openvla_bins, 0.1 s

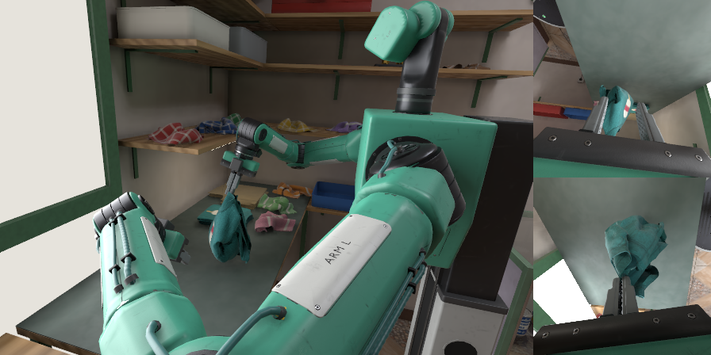R -118 46 952, -36 92 16, 90 38 -19, 3. L -206 177 661, 13 52 85, -96 -16 24, 44. Base. Camera 1387, 5 -96 -28

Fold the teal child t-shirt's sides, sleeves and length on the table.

128 128 120 118 127 121 0 128 128 125 129 129 125 101 128 128 128
